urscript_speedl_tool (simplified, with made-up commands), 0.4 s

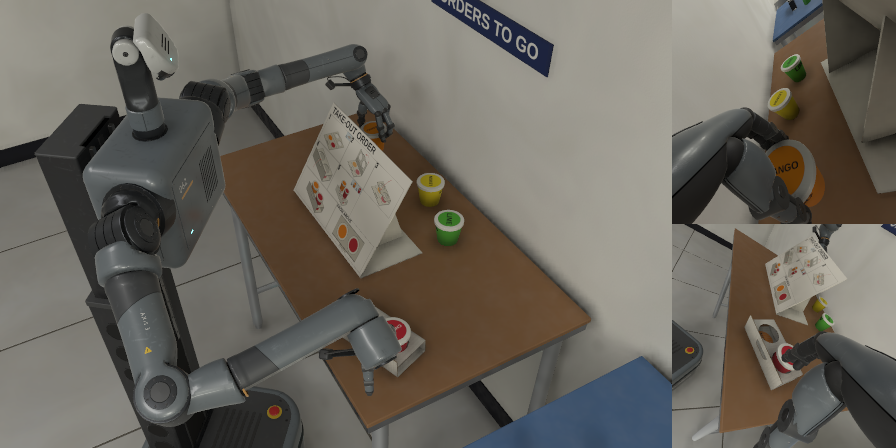R 23 1105 819, 0 100 0, 12 0 99, 96, tips 17 -13 122, 29 105 124, 6 107 125, -13 40 66. L 62 1151 1710, 1 100 0, -73 1 69, 75, tips 16 1 124, 28 -95 127, 6 -87 125, -13 -40 59. Base. Camera 1287, -3 67 75, 100 4 0

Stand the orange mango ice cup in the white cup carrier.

right: speedl(in_tool([0.000, 0.000, 0.000, 0.00, 0.00, 0.00]), a=5)
right: rq_move(0)
right: set_thumb([0.000, 0.000, 0.000])
right: set_index([0.000, 0.000, 0.000])
right: set_middle([0.000, 0.000, 0.000])
right: set_ring([0.000, 0.000, 0.000])
left: speedl(in_tool([-0.001, 0.000, -0.058, 0.00, 0.00, 0.00]), a=5)
left: rq_move(95)
left: set_thumb([0.000, 0.000, 0.000])
left: set_index([0.000, 0.000, 0.000])
left: set_middle([0.000, 0.000, 0.000])
left: set_ring([0.000, -0.004, -0.004])
set_base([0.000, 0.000, 0.000])
